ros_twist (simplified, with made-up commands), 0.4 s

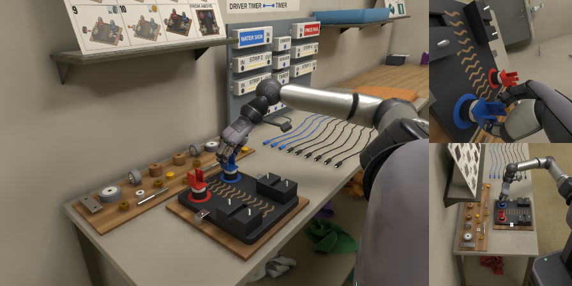R 424 -332 78, 36 -11 -93, 36 93 2, 25, tips 12 21 104, 20 58 105, 5 58 105, -8 36 47. Base. Camera 173 305 426, 38 -83 -40, -92 -40 -5

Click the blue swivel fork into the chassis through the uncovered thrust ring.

twist: {linear: {x: 0.000, y: 0.000, z: 0.000}, angular: {x: 0.00, y: 0.00, z: 0.00}}
gripper: {position: 0.032}
thumb: {thumb_x: -0.010, thumb_y: -0.096, thumb_z: 0.038}
index: {index_x: 0.005, index_y: 0.053, index_z: 0.015}
middle: {middle_x: 0.003, middle_y: 0.055, middle_z: 0.019}
ring: {ring_x: 0.000, ring_y: 0.000, ring_z: 0.000}
cmd_vel: {linear: {x: 0.000, y: 0.000}, angular: {z: 0.000}}
